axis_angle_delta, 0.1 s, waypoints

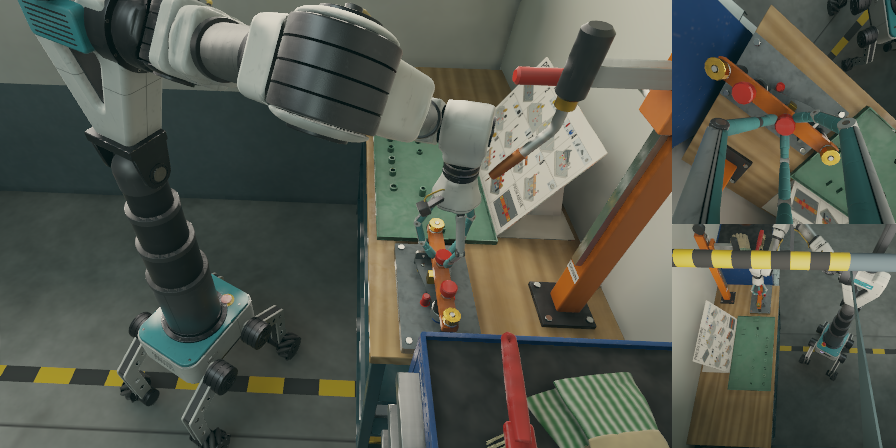R 179 -643 903, -3 -8 -100, 80 60 -7, 26, tips 0 -18 199, 19 10 199, -16 10 199. Base. Camera -421 -735 1583, 60 34 -72, 51 -86 2

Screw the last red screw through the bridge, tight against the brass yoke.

position: 0.0 0.0 0.0; rotation: -0.02 -0.08 -1.00 60.1; gripper: 1.1; thumb: 0.0 2.4 -0.9; index: -2.9 -1.6 -1.2; middle: 2.7 -1.8 -1.2
base: 0.0 0.0 0.0
